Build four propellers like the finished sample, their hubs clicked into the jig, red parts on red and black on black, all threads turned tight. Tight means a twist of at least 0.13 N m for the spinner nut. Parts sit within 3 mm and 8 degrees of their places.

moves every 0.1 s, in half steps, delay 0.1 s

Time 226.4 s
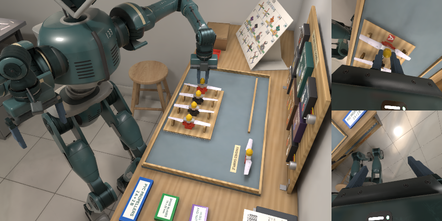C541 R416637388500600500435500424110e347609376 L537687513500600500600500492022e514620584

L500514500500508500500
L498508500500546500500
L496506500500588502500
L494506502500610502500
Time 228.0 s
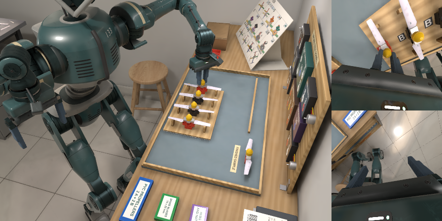C541 R416637388500600500435500424110e347609375 L537689515501600499408501462022e513619586

L504506500502616502500
L504506500500616500500
L504506498500616500500
L504506498500616500500
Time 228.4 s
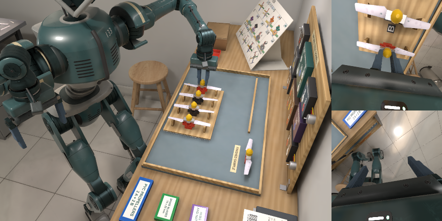C541 R416637388500600500435500424110e347609375 L538689515501600499409501541022e513620586

L502506498500616500500
L502506496500616502500
L502506496502616502500
L500506496500616500500
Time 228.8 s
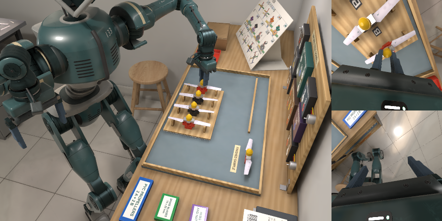C541 R416637388500600500435500424110e347609375 L539689515500600500469500595022e514619585

L500506496500616500500e506506498
L498506496500616502500
L498506496500616502500
L496506496500616500500
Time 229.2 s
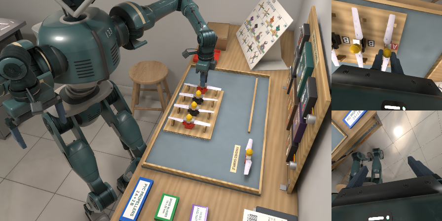C541 R416637388500600500435500424110e347609375 L539689514500600500548500588022e515620584

L496506496500608500500
L496506498500570502500
L498506500500530502500
hold
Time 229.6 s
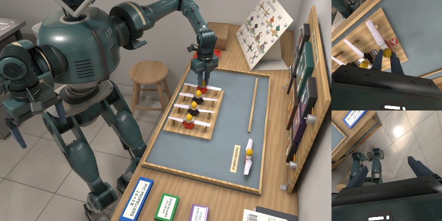C541 R416637388500600500435500424110e347609375 L538689513500600500590500544022e515620584

hold
L500506500500500500510
L498506500500500500508
L500504500
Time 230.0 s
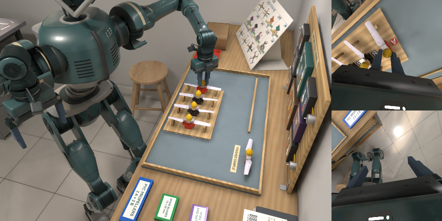C541 R416637388500600500435500424110e347609375 L538690513500600500590500543029e515619584

hold
L500498500500492500500
L498498504500454500500
L497498508500410500500
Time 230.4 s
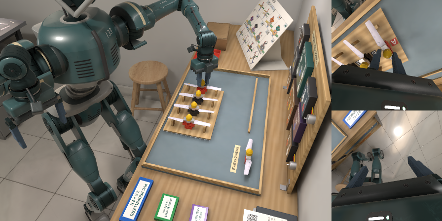C541 R416637388500600500435500424110e347609375 L538690513500600500588500548030e515620584

L496498506500386500500e494504506
L498498502502382500500
L500500498502382500500
L500500500500382500500
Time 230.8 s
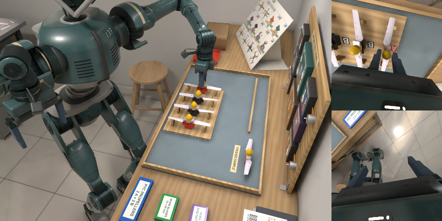C541 R416637388500600500435500424110e347609375 L537689514500600500527500596030e514620585

L500500500500382498500
L500500500500382498500
L500500498500382500500
L500500500500382500500
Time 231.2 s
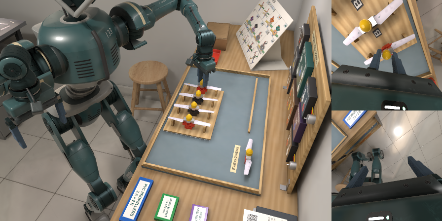C541 R416637388500600500435500424110e347609375 L537689514501600499446501584030e514619585

L500502500500382500500e500506502
L500500500500382500500
L500500500500382500500
L500500500502382500500
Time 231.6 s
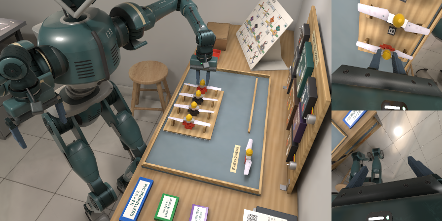C541 R416637388500600500435500424110e347609375 L538689514501600499401501515030e514620585

L500500500502382500500
L500500500500382500500
L500500502500380500500
L500500500500380498500
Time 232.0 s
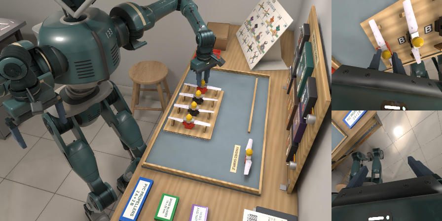C541 R416637388500600500435500424110e347609375 L537690514500600500424500435030e514619585

L500500500500382498500e500506502
L500502500500382500500
L500500500500382500500
L500500500500382500500
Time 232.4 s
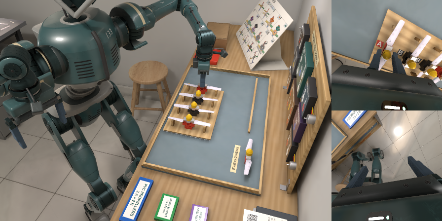C541 R416637388500600500435500424110e347609375 L538689514501600500488500401030e514620585

L500500500500382500500
L500500500500388500470
L500500500500428500500
hold
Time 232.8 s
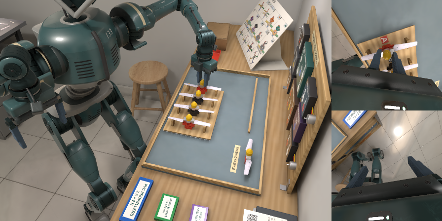C541 R416637388500600500435500424110e347609375 L537690514500600500571500430024e514620585

L498500500500496500500
L498500500500508500500
L498500500500548500500
L500502500500590500500
